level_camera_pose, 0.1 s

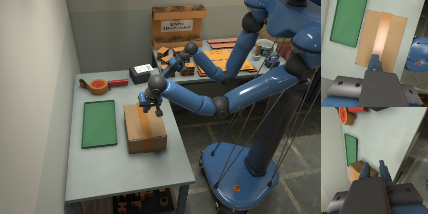R 49 890 1285, -65 74 -17, 62 64 46, 28. L -45 817 909, -23 91 34, 95 14 26, 0. Base. Camera 1048, 2 66 75, 100 -3 0
R512722571435574483562564546028 L489704477477591534595514526000 B500500500

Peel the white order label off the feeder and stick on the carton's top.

R511724575434575495561557555028
